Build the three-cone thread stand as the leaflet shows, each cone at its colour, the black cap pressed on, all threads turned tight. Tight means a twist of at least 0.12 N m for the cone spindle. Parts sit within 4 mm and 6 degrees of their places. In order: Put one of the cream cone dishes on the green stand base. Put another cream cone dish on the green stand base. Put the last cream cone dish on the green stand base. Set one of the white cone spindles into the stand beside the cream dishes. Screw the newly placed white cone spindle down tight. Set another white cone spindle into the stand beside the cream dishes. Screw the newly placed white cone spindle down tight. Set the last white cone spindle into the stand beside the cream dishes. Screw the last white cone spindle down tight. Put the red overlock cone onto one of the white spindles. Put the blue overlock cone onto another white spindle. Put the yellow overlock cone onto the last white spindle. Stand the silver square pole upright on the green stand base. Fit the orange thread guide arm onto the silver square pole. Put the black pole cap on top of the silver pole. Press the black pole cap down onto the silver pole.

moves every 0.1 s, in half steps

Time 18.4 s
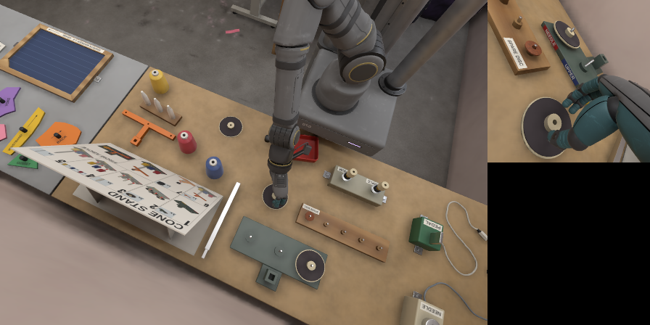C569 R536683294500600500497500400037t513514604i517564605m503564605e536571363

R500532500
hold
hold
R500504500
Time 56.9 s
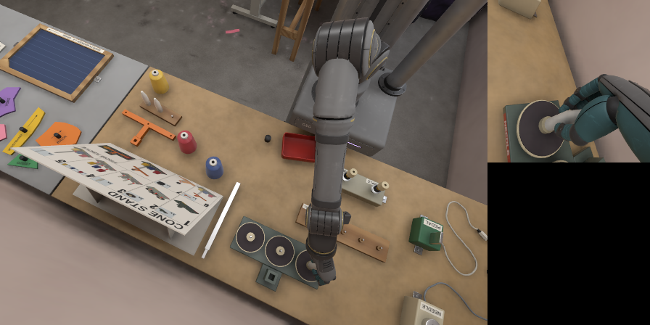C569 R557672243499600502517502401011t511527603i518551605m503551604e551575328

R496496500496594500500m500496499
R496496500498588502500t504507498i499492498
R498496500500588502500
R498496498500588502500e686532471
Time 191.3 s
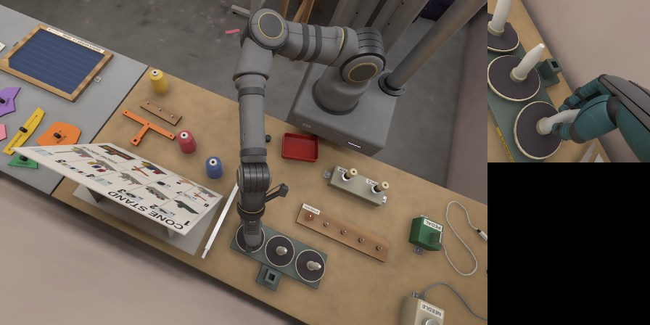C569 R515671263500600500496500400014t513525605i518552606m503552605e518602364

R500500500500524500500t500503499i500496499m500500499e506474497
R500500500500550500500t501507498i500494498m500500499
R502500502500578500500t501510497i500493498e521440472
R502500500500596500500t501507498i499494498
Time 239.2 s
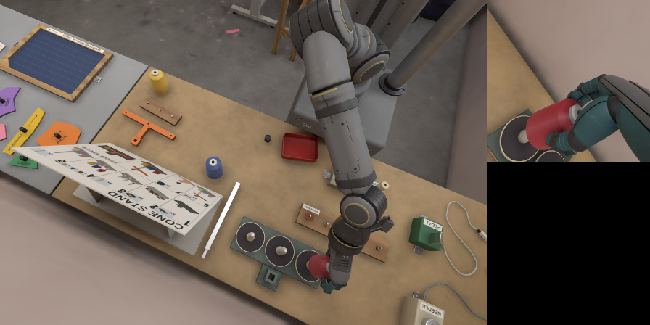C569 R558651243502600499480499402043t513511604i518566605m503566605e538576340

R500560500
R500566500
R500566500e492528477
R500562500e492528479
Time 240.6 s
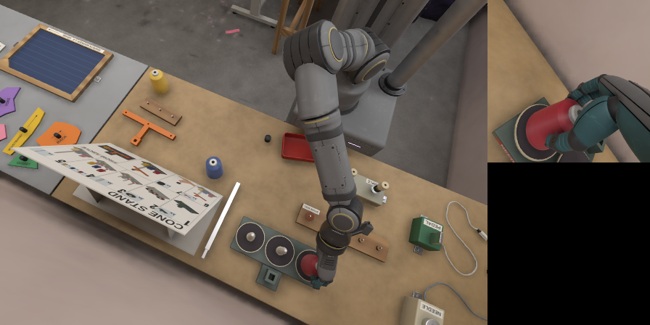C569 R558670243502600499480499402045t512509605i518567606m503567606e537583334

R498474500t500499500i500502500m500502500
R498448502t500498500i500502500m500503500
R493422507500504500500t500495500i500506500m500506500
R482412520500508500500t500491500i500511500m500510500
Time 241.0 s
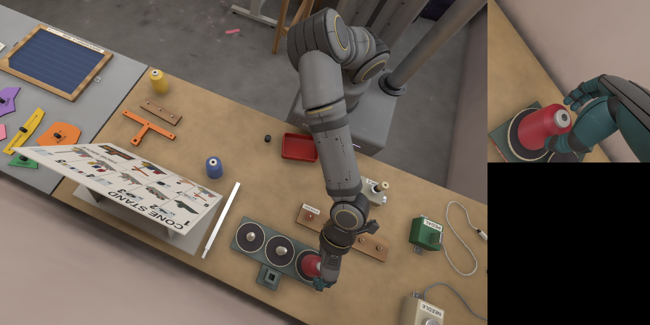C569 R557663243502600499480499402050t512507605i518569606m503570606e538580336

R457430546500520500500i500509500
R430458573500532500500t500495500
R410486593502542500500e514450578
R401500602502546500500e516454576
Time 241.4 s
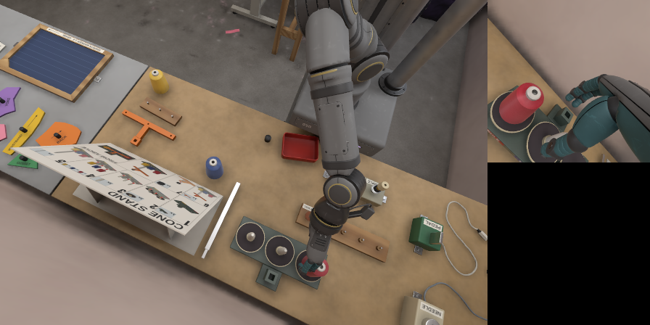C569 R548654253502600498466499406066t512500605i518578606m503578606e540571347

R396506606502548500500e521460571
R396508606502548500500e525462565
R396510606502548500500e528466559
R396510606502548500500e529470551
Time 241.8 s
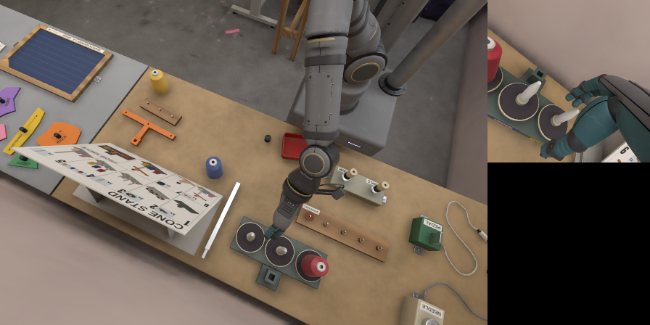C569 R529656272501600499439500420066t512499605i518578606m503579606e543565358

R396510606502548502500e529476545
R396510606502548502500e526480541
R398510606502548500500e520486536
R396508606502548500500e515490532
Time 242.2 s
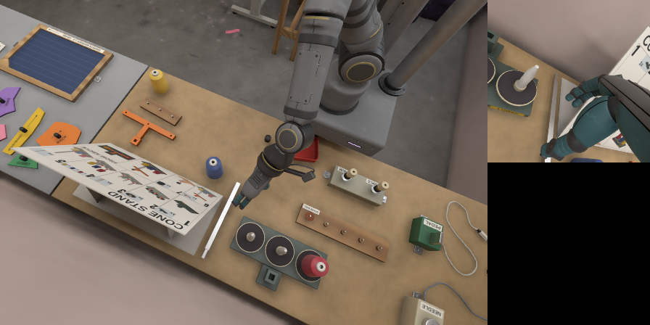C569 R513657289501600499420500439066t512499605i518578606m503579606e548561365

R396508606502548500500e509494529
R396508606502548500500e503498528
R398508604502548500500e495504526
R405510599502546500500e489508525
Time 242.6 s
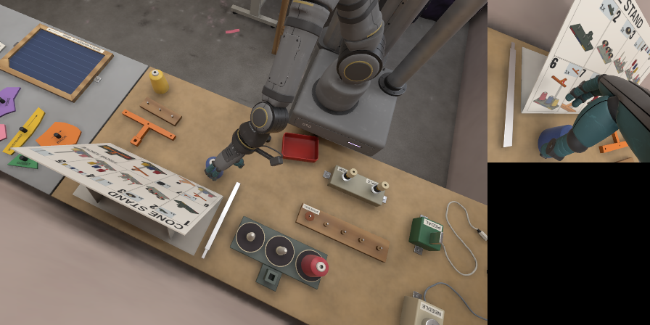C569 R498658304501600499408500460066t512499605i518578606m503579606e549561370

R426522577502536500500
R448530553500524502500
R471528527
R487516513500506502500
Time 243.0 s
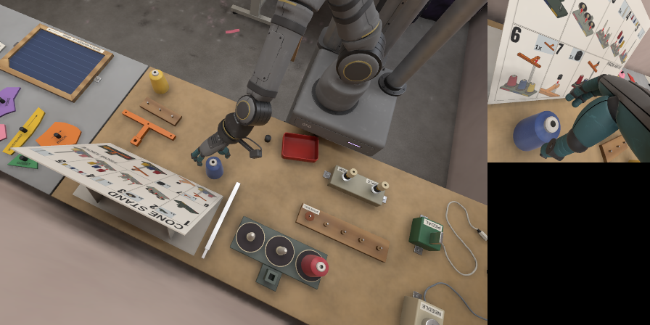C569 R488663315500600499403500476066t512499605i518578606m503579606e545563373

hold
hold
hold
R500522498
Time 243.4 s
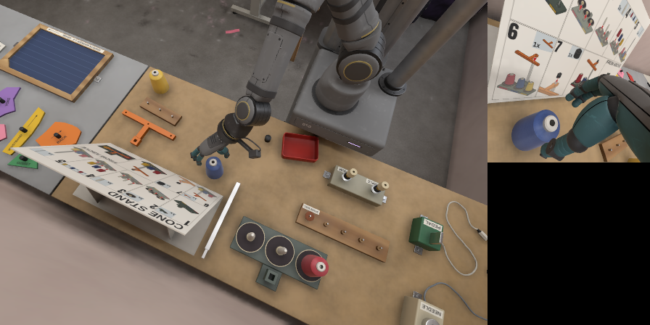C569 R488663315500600499403500476066t512499605i518578606m503579606e544564373

R500544496502500498500
R500562496
R498566496
R500558498e456540501
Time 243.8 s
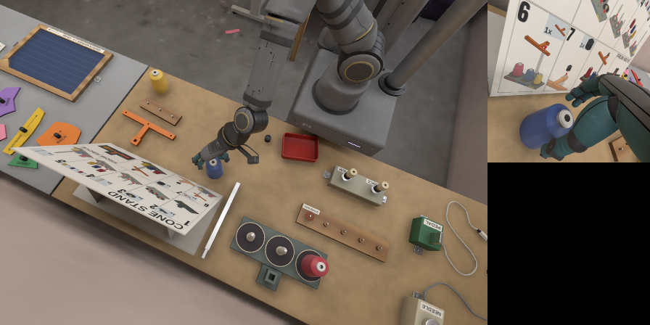C569 R488673315501600500403501476066t512499605i518578606m503579606e538568372

R500544500e465534504
R500526500
hold
R500504498
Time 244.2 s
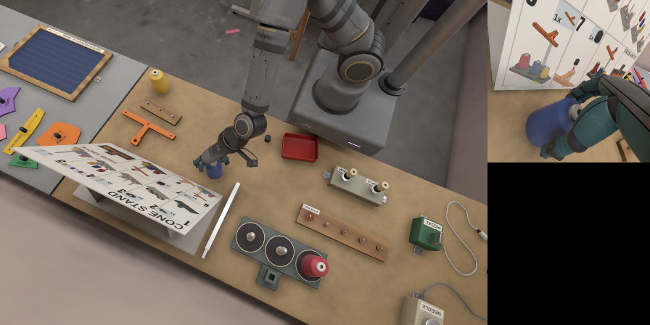C569 R488677315501600500403501476066t512499605i518578606m503579606e534573372

hold
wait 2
Rt500505500i500495500m501495500
Rt500510500i500490500m501489500
Rt500511500i500489500m500488500
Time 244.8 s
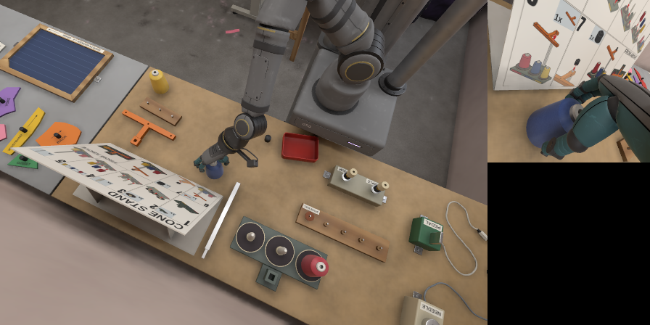C569 R488677315501600500403501476062t512501605i518576606m503576606e534573372

Rt500511500i500491500m500493500
Rt500503500i500496500m500495500
R500500500t501505499i500496499m500497499
Rt502522496i499485497m500491498
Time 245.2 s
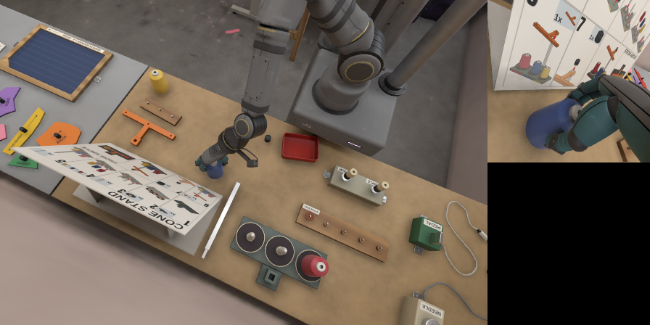C569 R488677315501600500403501476046t512509605i518567606m503567606e534573372

Rt503538489i499476494m500487496
R500492500t504541486i499474493m500486496
R500476498t503538488m501484496
R510460485500496500500t502533491i499477495m501486497
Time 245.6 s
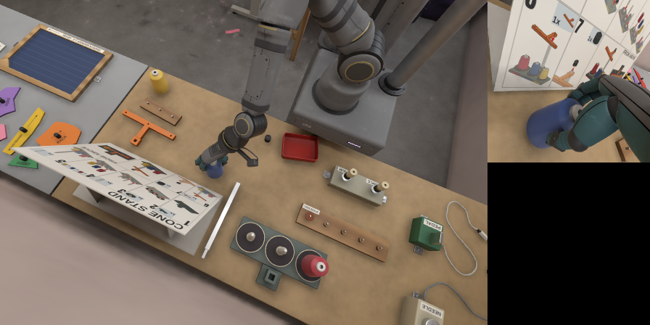C569 R488675314501600500403501476042t513512605i518566605m503566605e535572372

R528448465500488500500t502527493i499481496m501488497
R549442439500480500500t501520496i500487498m501491498
R565438418500474500500t500515498i500490499m501493499e541466476
R574436407500470500500t500511499i500493499m501495499e537470474
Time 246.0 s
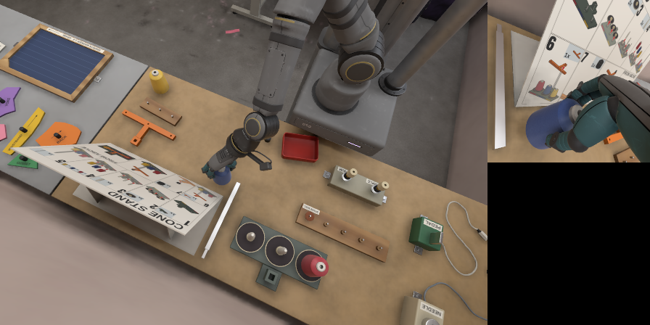C569 R495666305500600500406500466043t512510605i518565606m503566606e541566369

R579436402500468500500t500509499i499495499m501496499e535474476
R581436400500468500500t500507499i499496499e531478475
R581436398500468500500t500510499i499495499m500496499e525484476
R581436398500468500500t501515498i499492499m500494499
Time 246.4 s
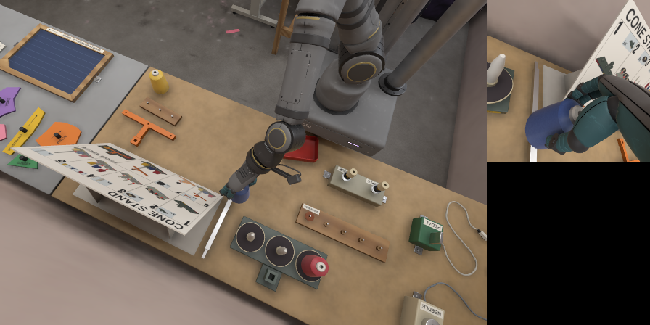C569 R507657291500600500412500452044t512509604i518566605m504566605e546562365

R581436400500466500500t501523496i499487498m500492498
R581438400500466500500t502526495i499485497m500491498
R581436400500466500500
R579438398500468500500t502523496m501491498
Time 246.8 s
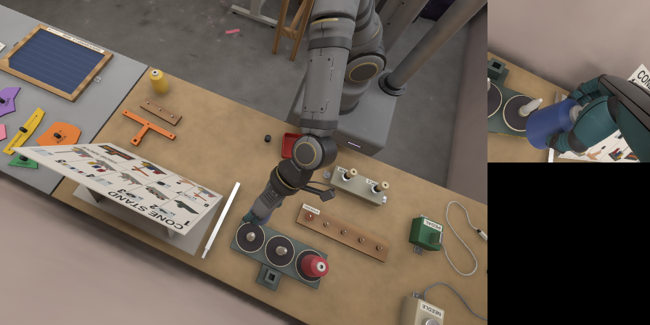C569 R520647274499600501423500436043t512510604i518565605m503566605e547562361

R581438398498468500500t501522496i500486498
R577462404498468500500t501520497i500488498m501492498
R572498411498470498500t501519497i500489498
R556534429500476498500t501517498i499490499m500493499
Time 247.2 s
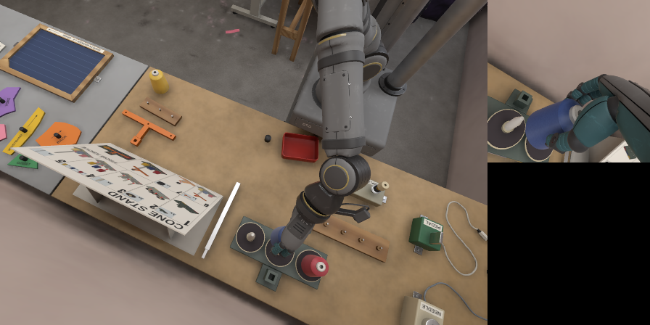C569 R532640259499600500435500424043t512510604i518565605m503566605e545565353

R535554455t501516498
R516550480i499491499
R505532492t501515498m501494498
hold
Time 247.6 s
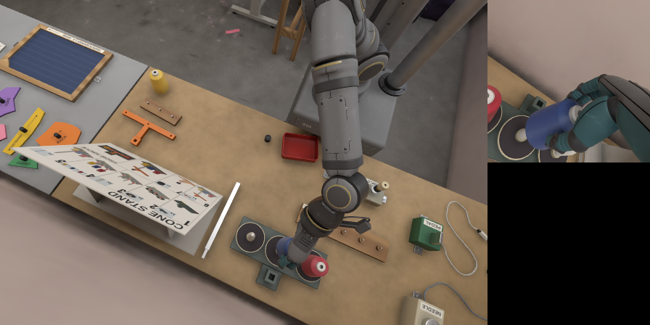C569 R537648253500600501440500420043t512510604i518565606m503566606e542569347

R500504500t501514499i499492499
hold
Rt501516498i499491498
Rt501519497i499489498m500493499
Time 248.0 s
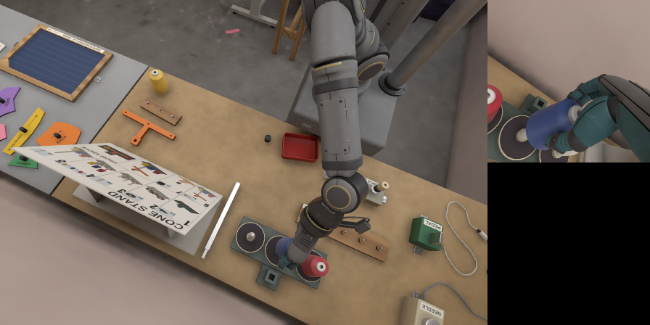C569 R537648253500600500440500420043t512509605i518565605m503566605e542569347

Rt501522496i499488497m500492498
Rt501523496i499487498
R498500502t501521496
Rt501520497i500488498
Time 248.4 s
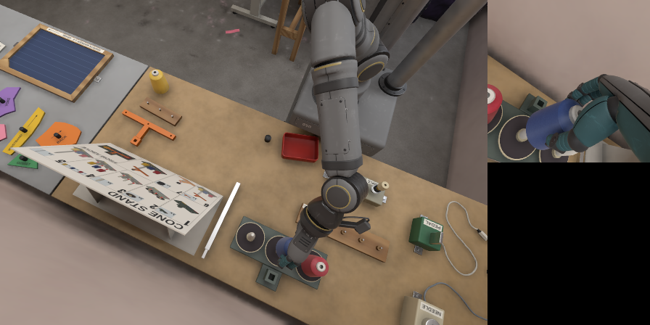C569 R537648253500600500440500420043t512510604i518565605m503566605e542569347

hold
Rt501519497i499489498
Rt501518497m501493498
Rt501517498m501493499
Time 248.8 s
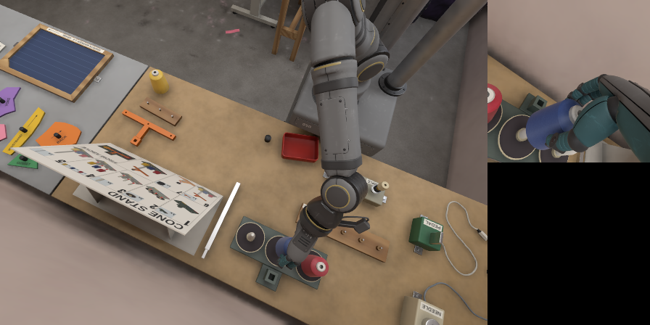C569 R537649253500600500440500420043t512510605i518565605m503566605e542569347

Ri500490499
R498502496
R497508494498500498500
R497514494
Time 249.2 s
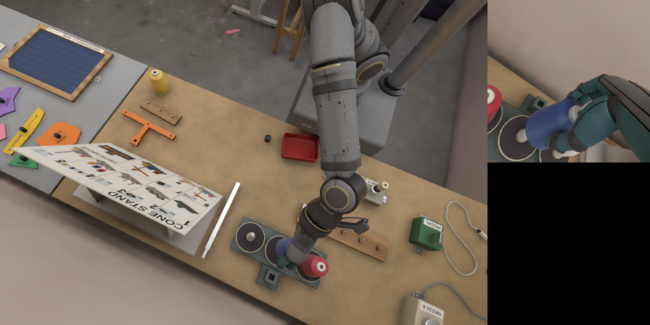C569 R536649252500600500440500420043t512510605i518565606m503566606e542570346

R496522496
R498536498t501516498i499491498m501493498
R500552500t501515498e486522482
R500562500
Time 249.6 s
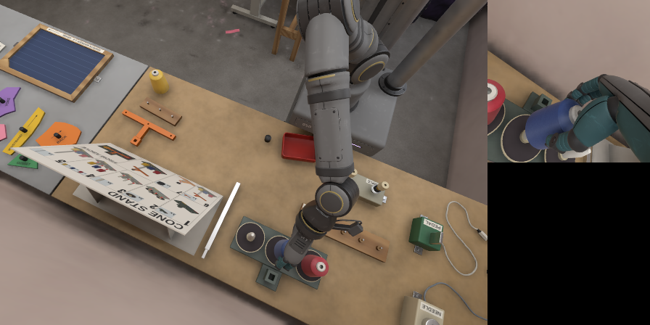C569 R536656252501600500440500420043t512510605i518565605m504566606e540572344

R500568500t501516498
R500566500t501519497i499490498
R500562500t501520497i499489498
R500550502m500493498
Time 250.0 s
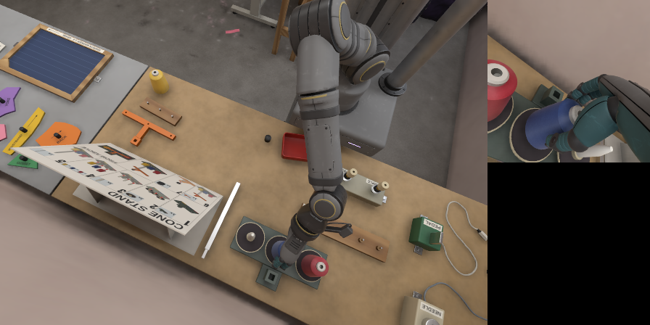C569 R536666252501600500440500420043t512510605i518565605m504566605e538576340

R498534502
R500518500
hold
hold
